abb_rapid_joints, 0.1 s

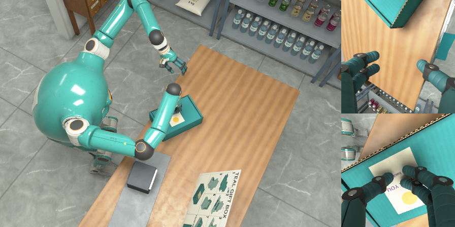R joints 121 47 -67 92 103 -96 66, 500 -23 94, -1 8 -100, 99 15 1, 11, tips 0 -16 145, 12 15 146, -12 10 145. L joints 145 85 -91 121 97 -69 48, 514 164 181, 49 -19 -85, -79 31 -53, 60, tips 0 39 145, 12 -37 147, -12 -38 146. Torso joints 382. Base. Camera 495 -780 1572, 0 45 -89, 100 8 4
T_ROB_R: MoveAbsJ [121.0,46.8,-67.5,92.2,102.6,-95.6,65.7], vmax, fine, tool0;
T_ROB_R: g_MoveTo 11.4;
T_ROB_R: Set_thumb [0.0,-15.9,145.1];
T_ROB_R: Set_index [11.5,14.8,146.3];
T_ROB_R: Set_middle [-11.5,10.4,145.3];
T_ROB_L: MoveAbsJ [144.8,84.6,-91.2,121.2,96.8,-69.3,48.3], vmax, fine, tool0;
T_ROB_L: g_MoveTo 59.6;
T_ROB_L: Set_thumb [0.0,39.0,145.1];
T_ROB_L: Set_index [11.5,-37.5,146.5];
T_ROB_L: Set_middle [-11.5,-38.0,146.4];
Set_torso [381.9];
Set_base [0.0,0.0,0.0];

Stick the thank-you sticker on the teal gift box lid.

T_ROB_R: MoveAbsJ [120.5,46.9,-67.6,90.7,102.1,-95.6,63.9], vmax, fine, tool0;
T_ROB_R: g_MoveTo 17.2;
T_ROB_R: Set_thumb [0.0,-16.1,145.8];
T_ROB_R: Set_index [11.5,15.8,146.8];
T_ROB_R: Set_middle [-11.5,23.4,149.3];
T_ROB_L: MoveAbsJ [144.8,84.4,-91.2,121.0,96.9,-69.5,48.1], vmax, fine, tool0;
T_ROB_L: g_MoveTo 60.0;
T_ROB_L: Set_thumb [0.0,39.2,145.1];
T_ROB_L: Set_index [11.5,-37.8,146.5];
T_ROB_L: Set_middle [-11.5,-38.5,146.2];
Set_base [0.1,0.1,0.0];
